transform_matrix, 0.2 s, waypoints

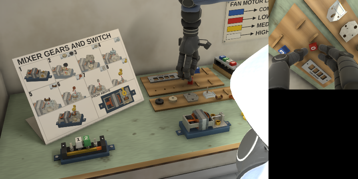R 349 -854 51, -1 -1 -100, 30 95 -1, 30, tips 0 -27 177, 15 26 178, -15 26 178. Base. Camera 184 333 662, 29 -82 -50, -95 -31 -5
matrix: -0.954 0.299 -0.006 0.349 0.299 0.954 -0.012 -0.854 0.002 -0.013 -1.000 0.051; gripper: 0.030; thumb: 0.000 -0.027 0.177; index: 0.015 0.026 0.178; middle: -0.015 0.026 0.178
base: 0.000 0.000 0.000

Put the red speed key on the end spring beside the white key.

matrix: -0.955 0.298 -0.005 0.349 0.298 0.955 -0.012 -0.854 0.002 -0.013 -1.000 0.041; middle: -0.015 0.025 0.178
